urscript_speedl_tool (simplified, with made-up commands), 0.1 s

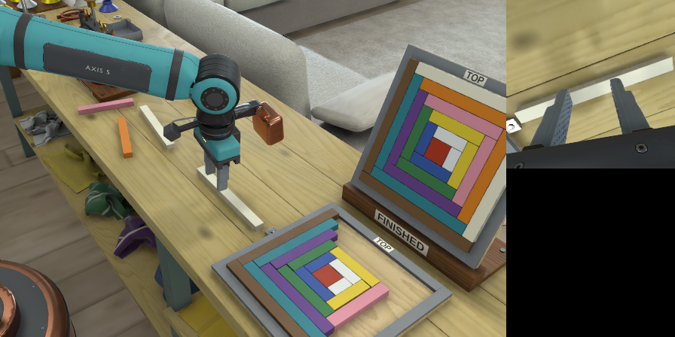R -82 642 835, -6 99 11, -49 -13 87, 42. Base. Camera 719, -1 60 80, 100 1 0

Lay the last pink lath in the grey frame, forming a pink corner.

speedl(in_tool([0.052, 0.232, 0.027, 0.05, -0.01, 0.06]), a=5)
rq_move(157)
set_base([0.000, 0.000, 0.00])
